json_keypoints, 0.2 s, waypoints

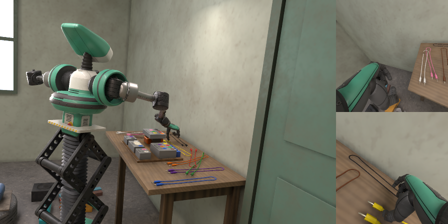R 671 -209 38, 24 -1 -97, 87 -45 22, 46, tips 14 5 123, 15 89 124, 6 44 74, -10 40 66, -21 39 60. L 430 353 278, 7 -29 -95, -97 -25 0, 10, tips 18 -29 106, 18 -64 108, 6 -43 74, -10 -40 66, -21 -39 60. Base. Camera -974 -1265 545, 81 56 -16, 58 -81 9
{"right": {"points": [642.7, -207.9, 154.2, 642.2, -194.3, 30.5, 699.6, -224.3, 44.7], "thumb": [14.3, 5.1, 122.9], "index": [15.1, 89.2, 123.8], "middle": [6.1, 43.5, 74.4], "ring": [-9.8, 40.1, 66.2], "little": [-21.3, 39.1, 60.0]}, "left": {"points": [420.8, 387.3, 392.5, 415.3, 348.9, 278.0, 444.2, 356.3, 278.0], "thumb": [17.6, -29.1, 106.4], "index": [17.6, -64.3, 107.6], "middle": [6.2, -43.3, 74.1], "ring": [-9.6, -40.2, 66.3], "little": [-21.4, -39.1, 60.0]}, "base": [0.0, 0.0, 0.000]}

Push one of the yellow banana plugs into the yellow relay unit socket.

{"right": {"points": [642.7, -207.6, 148.4, 642.2, -194.0, 24.6, 699.8, -224.0, 38.9], "thumb": [14.5, 5.0, 122.9], "index": [15.1, 89.4, 123.8], "middle": [6.1, 43.5, 75.1], "ring": [-10.1, 40.1, 66.6], "little": [-20.4, 38.8, 59.8]}, "left": {"points": [420.9, 387.2, 392.5, 415.2, 348.8, 278.0, 444.3, 356.2, 278.0], "thumb": [17.8, -29.1, 106.7], "index": [17.6, -64.5, 107.7], "middle": [6.1, -43.5, 73.6], "ring": [-9.7, -39.9, 65.6], "little": [-21.8, -39.1, 59.5]}}
